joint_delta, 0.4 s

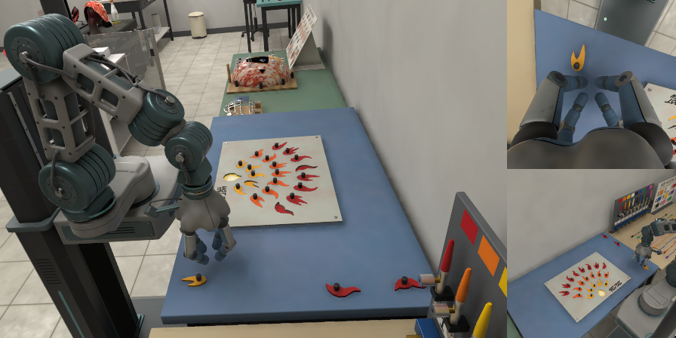R joints 96 -83 0 135 -1 45 -73, 299 -219 55, -1 1 -100, 49 87 1, 26, tips 0 -23 157, 22 0 157, 0 23 158, -22 0 158. Torso joints 582. Base. Camera 459 -831 642, -7 84 -53, 100 2 -9

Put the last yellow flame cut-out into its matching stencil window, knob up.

R600471541479509476560501t500500500i501500500m500500500r500500500 B500500500
